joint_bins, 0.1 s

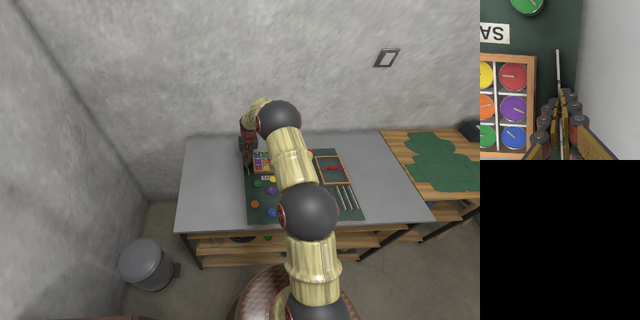R joints 8 45 23 67 1 44 1, 731 -100 36, 0 1 -100, 16 99 1, 2. Torso joints 236. Base. Camera 54 166 943, 60 -20 -77, -31 -95 0

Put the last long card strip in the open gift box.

128 123 127 131 128 131 132 0 128 128 128 128
